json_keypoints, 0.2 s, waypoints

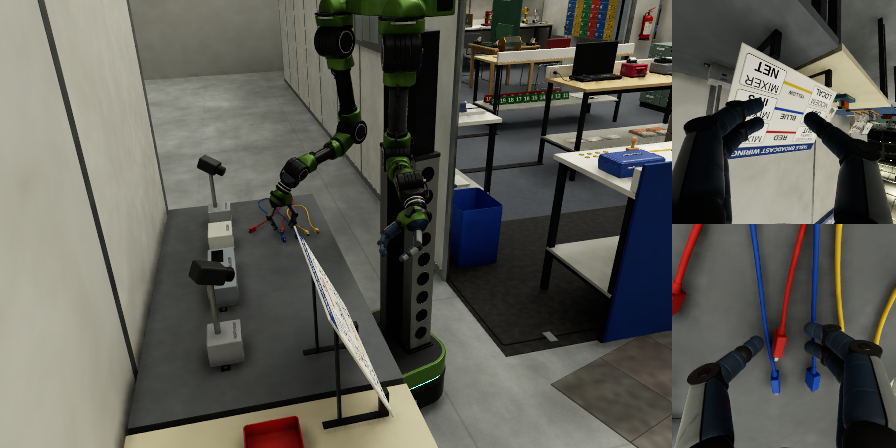R 381 -144 31, 0 0 -100, -99 14 0, 44, tips 0 -31 145, 12 30 147, -12 30 147. L 346 589 230, 76 31 -57, -37 93 0, 44, tips 0 31 145, 12 -30 146, -12 -30 147. Base. Camera 1042 1612 899, -41 -81 -42, -88 47 -3
{"right": {"points": [380.6, -144.4, 150.8, 412.8, -148.8, 30.9, 349.1, -139.8, 30.8], "thumb": [0.0, -31.4, 145.5], "index": [11.5, 29.9, 146.8], "middle": [-11.5, 30.2, 146.7]}, "left": {"points": [255.1, 551.8, 298.7, 334.5, 618.2, 230.1, 358.3, 558.9, 230.0], "thumb": [0.0, 31.1, 145.5], "index": [11.5, -30.3, 146.2], "middle": [-11.5, -29.6, 146.6]}, "base": [0.0, 0.0, 0.000]}

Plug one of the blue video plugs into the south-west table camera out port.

{"right": {"points": [382.2, -140.4, 165.5, 414.1, -145.5, 45.5, 350.3, -136.5, 45.5], "thumb": [0.0, -31.6, 145.4], "index": [11.5, 29.5, 146.6], "middle": [-11.5, 30.3, 146.7]}, "left": {"points": [255.0, 551.8, 298.7, 334.3, 618.3, 230.1, 358.2, 558.9, 230.0], "thumb": [0.0, 31.1, 145.4], "index": [11.5, -30.4, 146.1], "middle": [-11.5, -29.7, 146.5]}}
